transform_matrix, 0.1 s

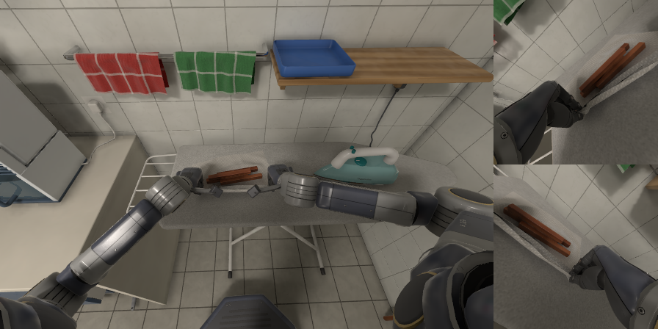R 473 -117 930, 12 1 -99, 99 7 12, 0, tips 14 43 125, 20 53 126, 2 50 127, -12 47 121, -27 49 109. L 482 132 925, 12 0 -99, -99 6 -12, 0, tips 15 -39 125, 22 -52 126, 3 -49 126, -12 -47 122, -27 -48 109. Base. Camera 110 -5 1494, 64 -4 -77, -7 -100 0
right matrix: -0.071 0.991 0.115 0.473 0.998 0.070 0.009 -0.117 0.001 0.115 -0.993 0.930; gripper: 0.000; thumb: 0.014 0.043 0.125; index: 0.020 0.053 0.126; middle: 0.002 0.050 0.127; ring: -0.012 0.047 0.121; little: -0.027 0.049 0.109
left matrix: -0.062 -0.991 0.116 0.482 -0.998 0.063 -0.001 0.132 -0.006 -0.115 -0.993 0.925; gripper: 0.000; thumb: 0.015 -0.039 0.125; index: 0.022 -0.052 0.126; middle: 0.003 -0.049 0.126; ring: -0.012 -0.047 0.122; little: -0.027 -0.048 0.109
base: 0.000 0.000 0.000

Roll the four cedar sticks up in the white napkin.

right matrix: -0.071 0.993 0.097 0.464 0.998 0.070 0.010 -0.118 0.003 0.097 -0.995 0.918; gripper: 0.001; thumb: 0.019 0.074 0.111; index: 0.020 0.034 0.118; middle: 0.005 0.039 0.121
left matrix: -0.063 -0.993 0.101 0.475 -0.998 0.063 -0.004 0.132 -0.003 -0.101 -0.995 0.914; thumb: 0.018 -0.072 0.109; index: 0.019 -0.033 0.118; middle: 0.005 -0.040 0.121
